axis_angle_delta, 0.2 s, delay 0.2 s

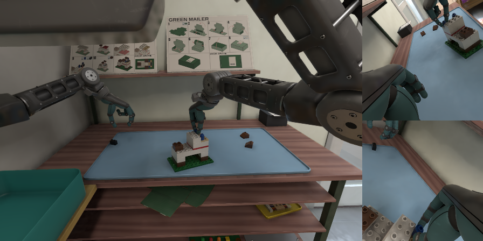R 400 -266 122, 1 0 -100, 93 37 1, 3, tips 16 34 124, 17 58 126, 7 45 63, -10 44 55. L 497 47 127, 0 0 -100, -30 95 0, 43, tips 15 -18 124, 24 -76 125, 7 -76 125, -10 -40 66. Base. Camera -257 -168 399, 94 -5 -34, -7 -100 -3

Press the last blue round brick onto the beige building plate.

right position: -0.3 0.0 -0.4; rotation: -0.07 0.99 0.08 0.1; gripper: 0.0; thumb: 0.3 1.7 -0.6; index: 0.2 -1.7 -0.7; middle: 0.0 0.0 0.0; ring: 0.0 0.0 0.0
left position: -0.1 0.0 0.0; gripper: 4.3; thumb: 0.0 0.0 0.0; index: -0.1 0.0 0.0; ring: 0.0 0.0 0.0
base: 0.0 0.0 0.0
